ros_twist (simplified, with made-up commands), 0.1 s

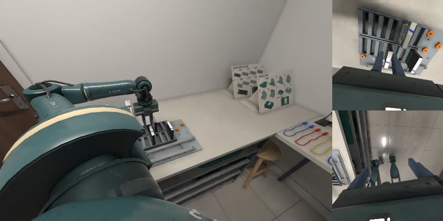R 398 -124 313, 0 0 -100, 0 -100 0, 110. L 259 477 140, 0 0 -100, 96 -27 0, 23. Base. Head 54 36. Camera 81 71 533, 48 65 -59, 81 -59 0

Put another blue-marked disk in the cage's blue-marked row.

right_twist: {linear: {x: 0.000, y: 0.000, z: 0.000}, angular: {x: 0.00, y: 0.00, z: 0.00}}
right_gripper: {position: 0.110}
left_twist: {linear: {x: 0.002, y: -0.082, z: -0.022}, angular: {x: 0.03, y: 0.00, z: -0.04}}
left_gripper: {position: 0.023}
cmd_vel: {linear: {x: 0.000, y: 0.000}, angular: {z: 0.00}}
head: {pan: 0.00, tilt: 0.00}
